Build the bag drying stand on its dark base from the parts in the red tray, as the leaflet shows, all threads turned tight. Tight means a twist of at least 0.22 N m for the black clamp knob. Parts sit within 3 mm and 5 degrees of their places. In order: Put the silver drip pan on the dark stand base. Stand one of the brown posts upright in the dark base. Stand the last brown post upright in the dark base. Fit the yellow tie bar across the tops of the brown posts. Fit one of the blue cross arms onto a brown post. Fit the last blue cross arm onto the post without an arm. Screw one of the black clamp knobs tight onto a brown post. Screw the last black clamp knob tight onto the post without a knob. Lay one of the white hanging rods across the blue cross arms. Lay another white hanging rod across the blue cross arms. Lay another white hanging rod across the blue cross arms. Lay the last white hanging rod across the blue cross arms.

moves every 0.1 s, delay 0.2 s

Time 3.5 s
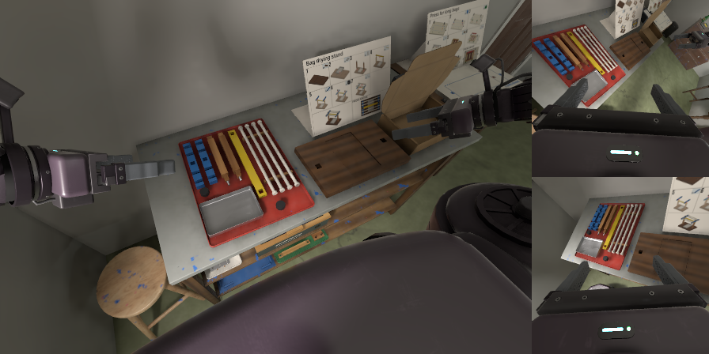C557 R580603354432564536563526573110e620535253 L453580309556560557583460460110e375563212 E471556

R500481498e501482501 L499482498e500483500
R499483498e501481502 L500483498e500482499
R499489498e501485503 L500488498e500485499
R500495499
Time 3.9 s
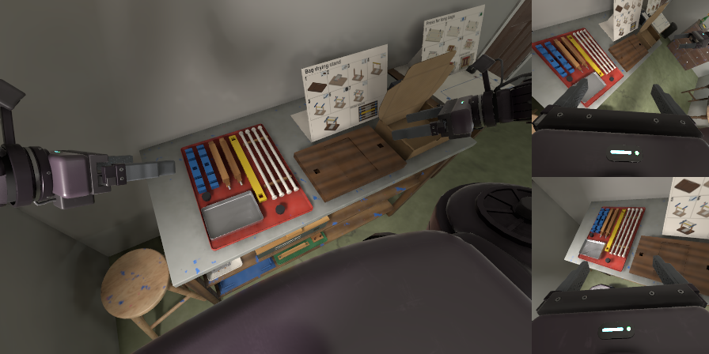C557 R580604354432564536563526573110e620536253 L453581309556560557583460460110e375564212 E471556

R500498499
hold
hold
hold
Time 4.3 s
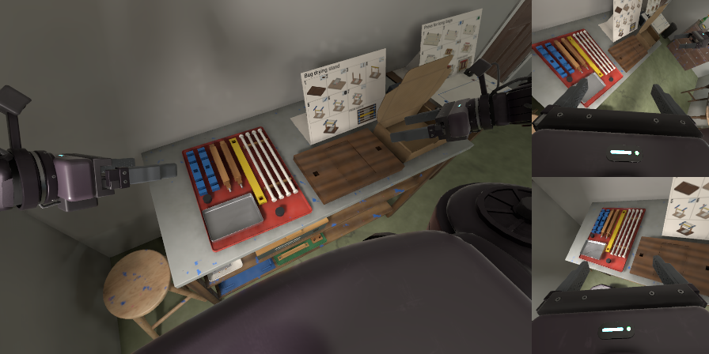C557 R580605354432564536563526573110e620536253 L453582309556560557583460460110e375564211 E471556

hold
B501496497
B504490492
B506483487
B508477482
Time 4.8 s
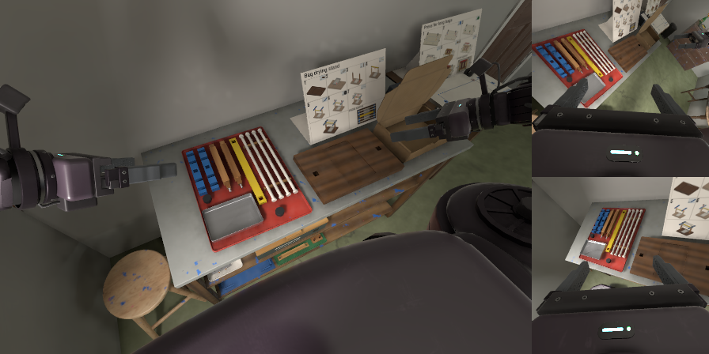C557 R580605355432564536563526573110e621536254 L453582309556560557583460460110e376564213 E471556

B510470476
B513464472
B514458468
B515454464
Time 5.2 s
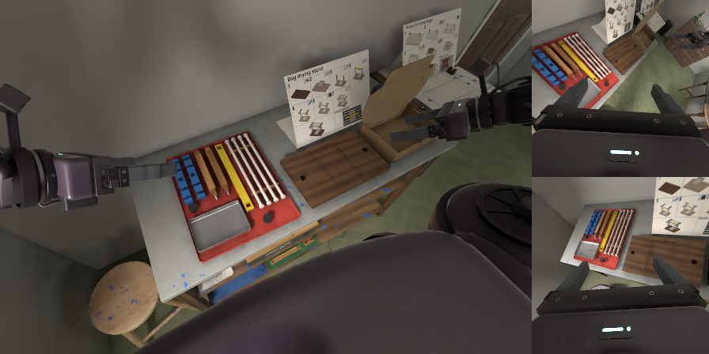C557 R580605355432564536563526573110e623536254 L453582309556560557583460460110e377565215 E471556

B516451461
B517447458
B518444456
B518443455
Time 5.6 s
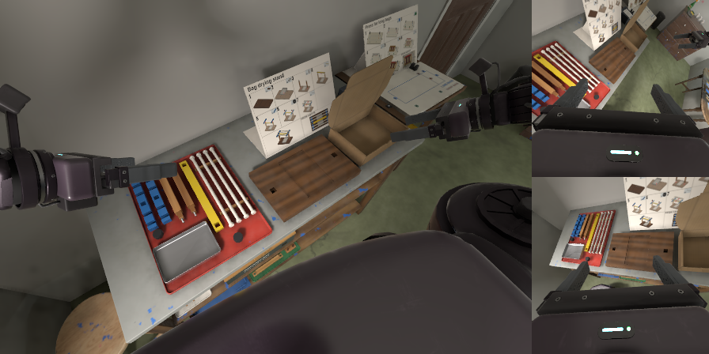C557 R580605354432564536563526573110e623536254 L453582309556560557583460460110e377564216 E471556

B518442455
B518442455
B519443455
B518445457
